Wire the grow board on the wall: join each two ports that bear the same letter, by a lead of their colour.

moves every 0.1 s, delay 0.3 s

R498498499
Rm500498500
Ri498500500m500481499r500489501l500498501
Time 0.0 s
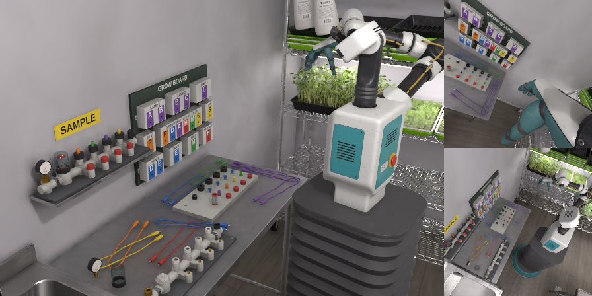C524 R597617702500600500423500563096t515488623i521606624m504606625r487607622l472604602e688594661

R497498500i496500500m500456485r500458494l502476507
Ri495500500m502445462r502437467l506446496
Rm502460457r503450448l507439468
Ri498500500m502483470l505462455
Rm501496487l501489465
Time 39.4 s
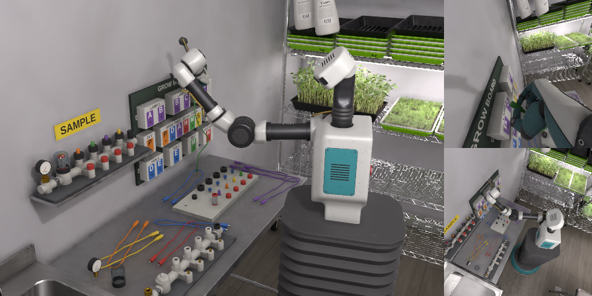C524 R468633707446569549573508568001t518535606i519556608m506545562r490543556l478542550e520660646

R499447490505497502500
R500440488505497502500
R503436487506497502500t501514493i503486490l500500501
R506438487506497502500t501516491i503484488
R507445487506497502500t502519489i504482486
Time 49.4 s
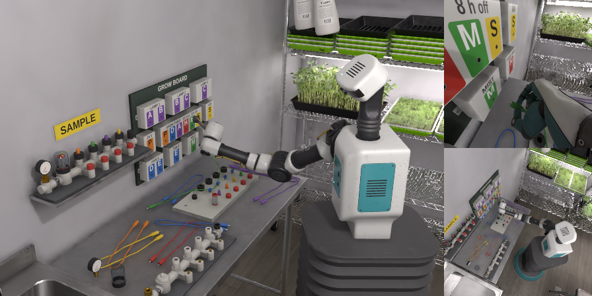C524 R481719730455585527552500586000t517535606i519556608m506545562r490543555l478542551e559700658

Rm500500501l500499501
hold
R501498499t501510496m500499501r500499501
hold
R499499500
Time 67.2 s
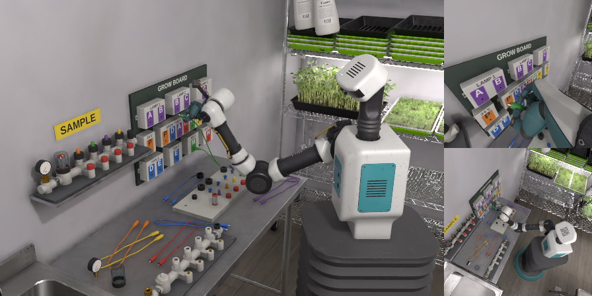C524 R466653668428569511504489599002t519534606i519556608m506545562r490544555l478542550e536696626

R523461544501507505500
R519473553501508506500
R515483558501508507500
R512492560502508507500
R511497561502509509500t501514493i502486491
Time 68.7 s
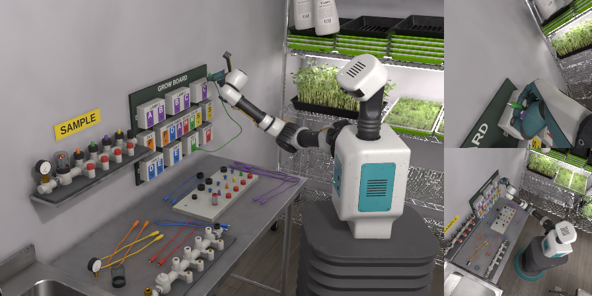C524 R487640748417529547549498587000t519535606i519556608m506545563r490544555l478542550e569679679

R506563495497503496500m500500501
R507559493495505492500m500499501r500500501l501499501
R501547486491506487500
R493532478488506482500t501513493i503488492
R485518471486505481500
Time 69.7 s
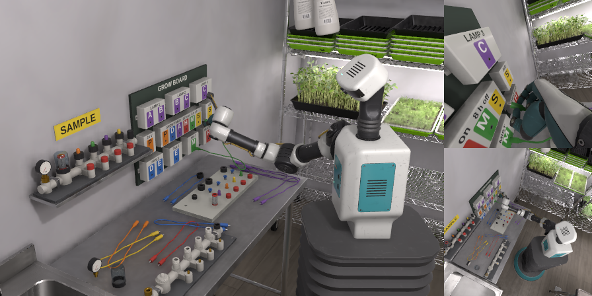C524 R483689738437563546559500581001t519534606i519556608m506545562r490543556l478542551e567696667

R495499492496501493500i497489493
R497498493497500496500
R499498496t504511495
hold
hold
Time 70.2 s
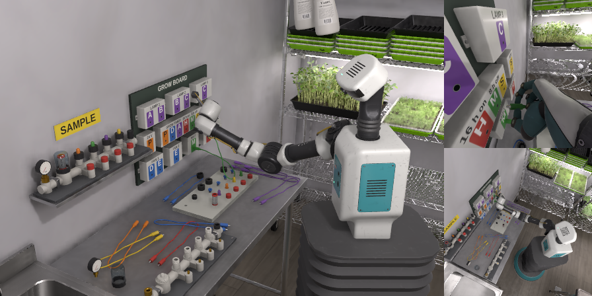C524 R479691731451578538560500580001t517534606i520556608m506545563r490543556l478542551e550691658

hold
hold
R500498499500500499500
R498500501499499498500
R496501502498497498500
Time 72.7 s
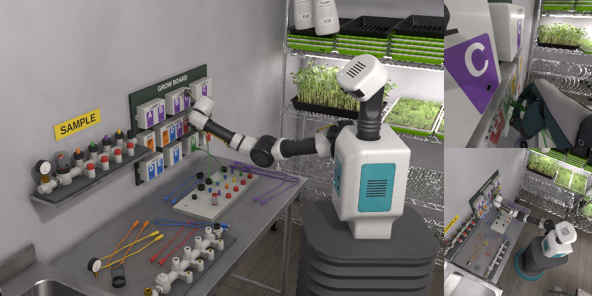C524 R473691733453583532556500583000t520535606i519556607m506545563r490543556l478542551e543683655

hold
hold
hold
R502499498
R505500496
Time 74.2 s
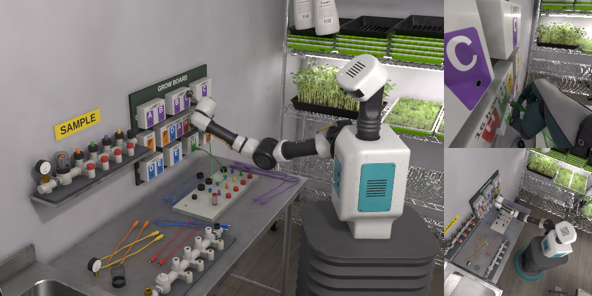C524 R475692732454583531556500583002t520534606i519556608m506546561r490543555l478543550e545686656

R501502500
R501505501
R501506501501500501500
R500507501
R498506502
R496503502
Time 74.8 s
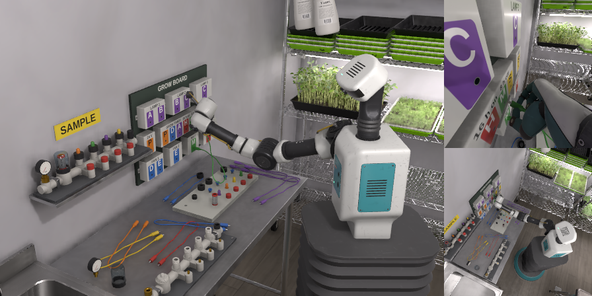C524 R475693733453583531556500583001t520534606i519556608m506545562r490544556l477542551e545686656

R495500502
R497497501
R499496499501499501500t500513494i503486492l501500500
R499495499t500516492i503484490
R499495499500500500500t501518490i504482488
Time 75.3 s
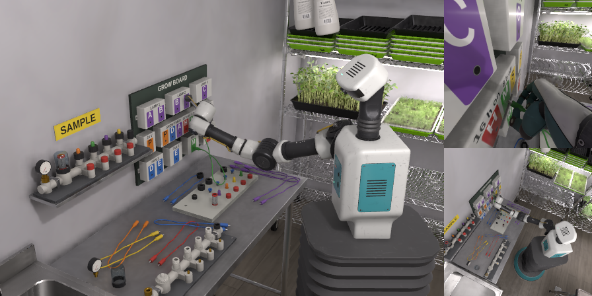C524 R473697734453582532556500583001t520534606i519556608m506545562r490544556l477542551e545686655

R499495498t502520488i505480485
R499494497t503522486i505478483
R499494498t503523486
R500495498
R500494498
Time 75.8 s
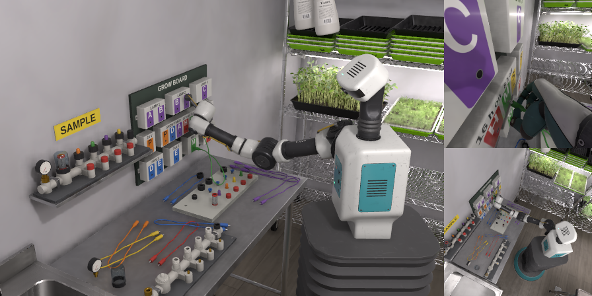C524 R473696734453582532556500583001t519535606i519556608m506545562r490544556l478542551e544686655

R500494498
R499494498
R499493498
R499492498
R499491499
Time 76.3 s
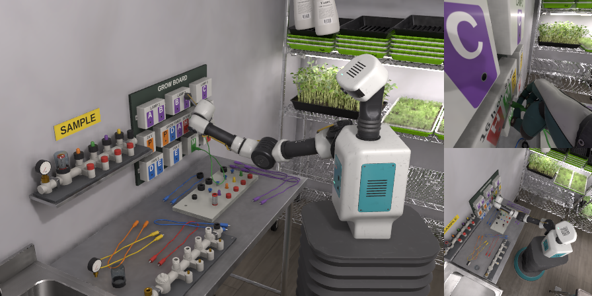C524 R473695734453582532556500583000t518535606i519556607m506545562r490544556l478542551e544685655

R499491499
R499491499
R499491499
R498491499
R498490498
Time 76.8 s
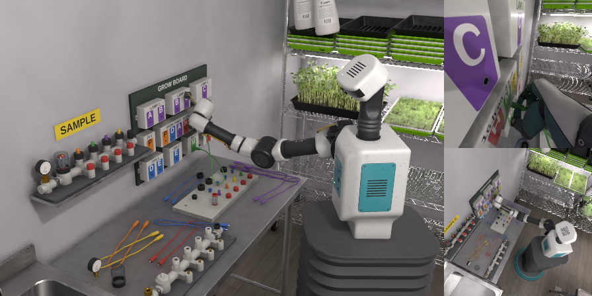C524 R473693734453582532556500583000t518535606i519556607m506545562r490544556l478542551e543684655

R498489498
R498490499
R498490499
R498492499
R497494499
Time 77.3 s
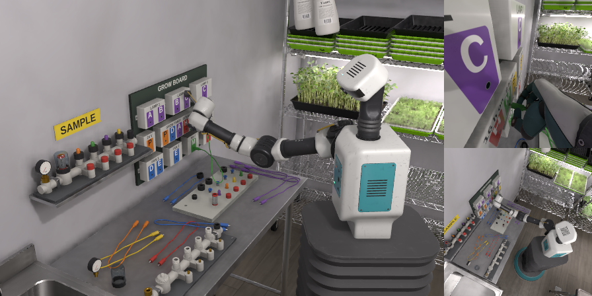C524 R473692734453582532556500583000t517535606i519556608m506545562r490544556l478542551e543683655

R497495499
R497495499
hold
hold
R497495498501506502500
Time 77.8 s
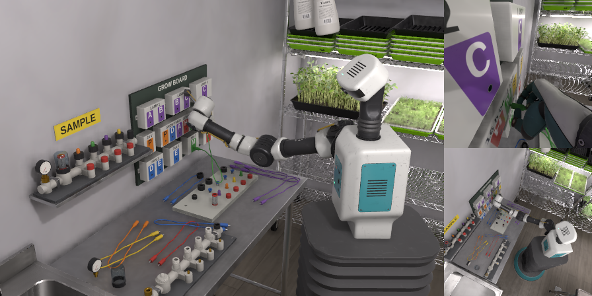C524 R472691734453582532556500583000t516535606i519556608m506545562r490544556l478542551e542683655

R497495497502512503500
R497495497502510503500
Rt505524483i506477483
R496495500501501501500
R494494502
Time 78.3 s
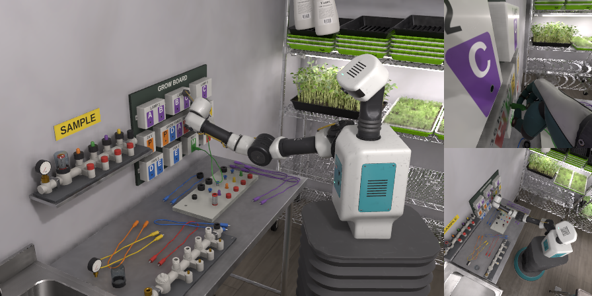C524 R472691734455581538564500576000t516535606i519556608m506545562r490544556l478542551e540681653

R492494502
R492495502501499501500
R492496503501498502500
R493496503502497503500
R494496502501497501500
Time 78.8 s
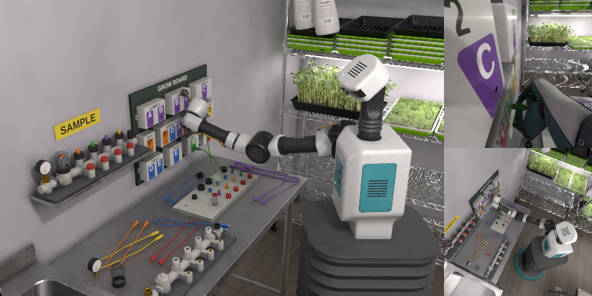C524 R471691734456581539566500575000t513536606i518556608m506545562r490544556l478542551e538678652

R495495500499499498500
R494495499499502498500
R494495499500504500500
R494495499501503503500
R494496499502501504500
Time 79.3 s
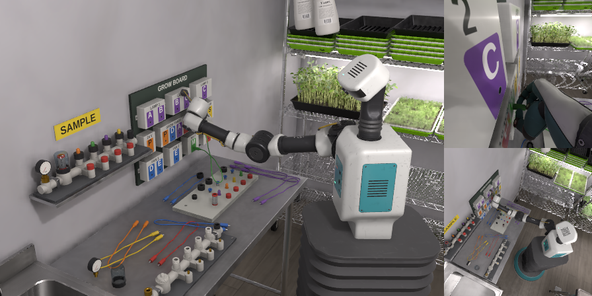C524 R470691735456581538565499576000t513536606i518556608m506545562r490544556l478542551e537677652

R495496499502499502500
R495495499500497499500
R497495498t509524484i506476482
R499495497
R499495496
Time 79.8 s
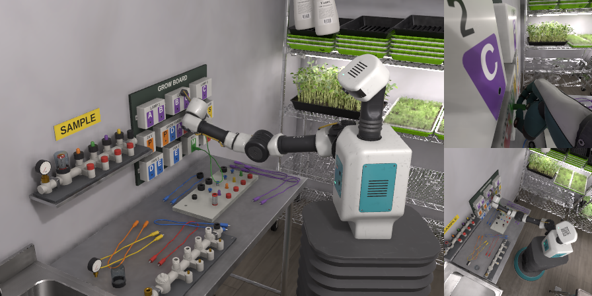C524 R470691735455580541567500574000t512536606i518556608m506545562r490544556l478542551e537676651

hold
hold
R499496498m500500501r500499500
R500497499t507518489i504482488m500499503r500498502l500499501
R501497499t505505497i501496496m500498507r500499503l501498505
Rt504495500i499506499m500500508r500497507l500499506
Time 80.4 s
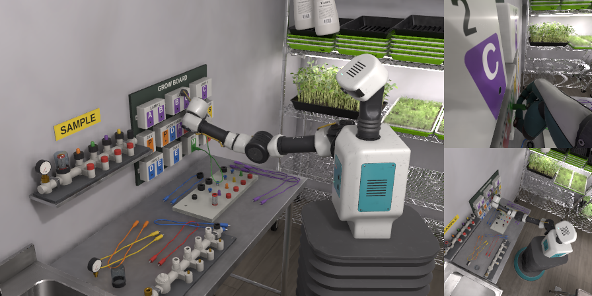C524 R470691735456581539566500575000t513536606i518556608m506545562r490544556l478542551e537678652

R503494498t504494501i499508500m500500509r500498508l501498507
R506491496t503493501i499507500r500499507
R512487493t501497500m500500503r500500505
R516483491i500501500r500500502l500500501
R518481490i500499500
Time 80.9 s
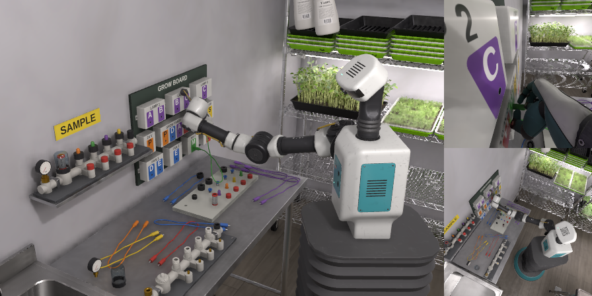C524 R471690735455580539566500575007t517531607i518563608m507544573r490540564l479539558e538678652

R517482490r500500499
R513485492
R509490494
hold
R502496498
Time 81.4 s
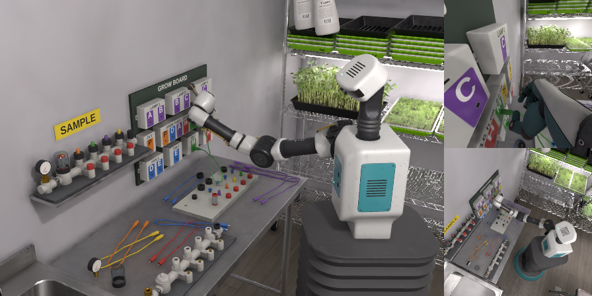C524 R478683731455580540566500575010t518529606i517565608m507544574r490540566l479539560e543683655

R501497499
hold
hold
Rt500498504i499504506
Rt500487514i497516515
Rt501472518i497531516
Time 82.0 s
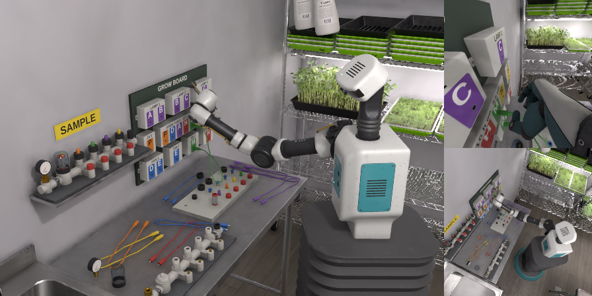C524 R479681730455580539566500575010t518529606i518565608m507544574r490540566l479539560e543684656

Rt499468513i499534508
Rt499473503
Rt497486498i501509498
Rt498493498
hold
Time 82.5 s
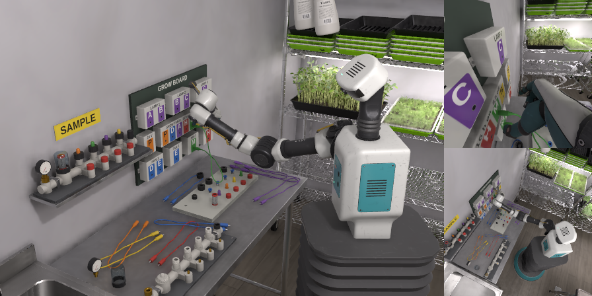C524 R479681730455580539566500575059t518498625i514601625m507544574r490540566l479539560e543684656

hold
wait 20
R504494498500498498500t500508502i500496501
R507490497500495496500t500517502i500488501
R512483495500490492500i500489500
R517477493500486489500t499511500i500493499
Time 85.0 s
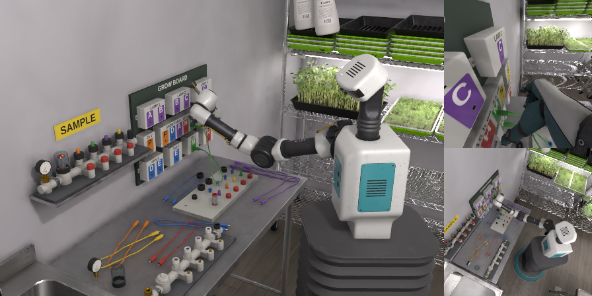C524 R480681730455580539566500575070t515488623i515602625m507544574r490540566l479539560e543684656

R520472489501481485500t499508499i500492499
R521472486502478482500t500509499i500489500
R516481483503477481500t500505500i500494500
R509491482503477481500t501511499i501489499m500500499r500500499l500500499
R503500481504478481500t500503500i500496500m499500500r499500500l501500500
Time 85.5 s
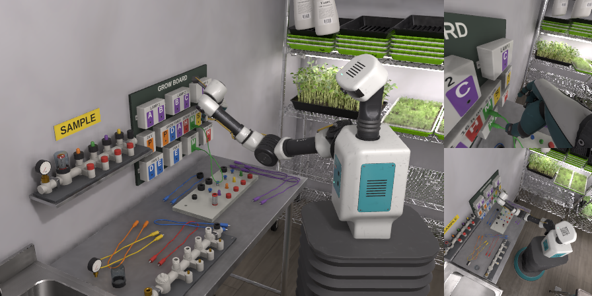C524 R487671726463588530544488589041t515508625i515586625m507544574r490540566l479539560e547684660

R499506481505478481500t500503500
R495512481505478481500t501512498i501487498m500500499r500500499l500500499
R493516481505477481500t500500501i500501500m501500500r501500500l500501500
R492520481505478481500t500497500m500500501
R491523481506478481500m500500501r500500501l500500501
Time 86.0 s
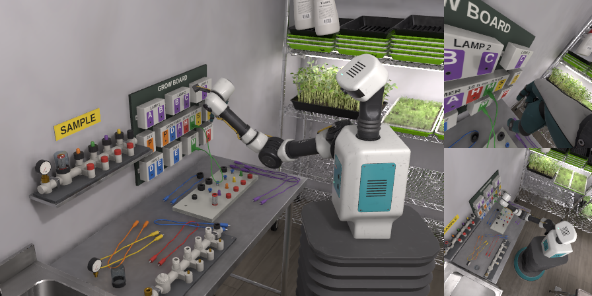C524 R490671717484595526499473596028t515517624i515576625m506544574r490540566l479539559e551688662

R490527480506478481500
R489529480506477481500t500499500
R489531481507478481500
R490532481507478482500
R490534481507478482500
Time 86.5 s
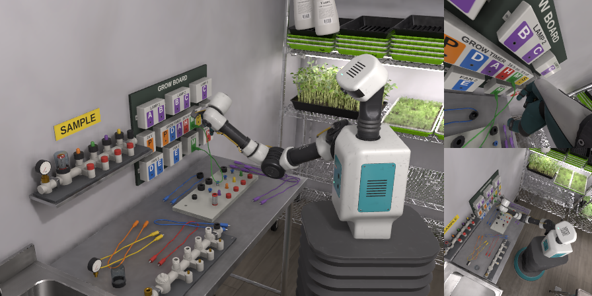C524 R486683708506594534452473583029t515516624i515577625m506544574r490540566l478539560e553696657

R491535483507477482500
R491537485508477483500
R491541490508478483500
R491547501508480485500
R492548514506483488500
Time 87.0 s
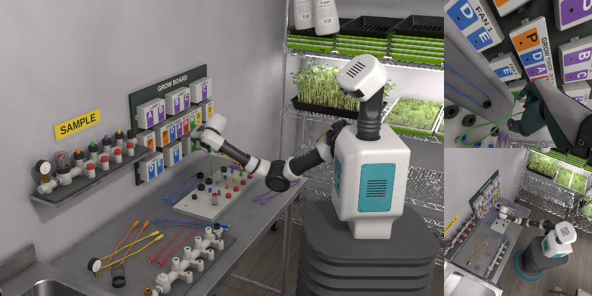C524 R481701700518584551417486553030t515516624i515577625m506544574r490540566l478539560e556706649

R496543526503490493500
R500532533
R502520527500500501500
R503510517
R502503507
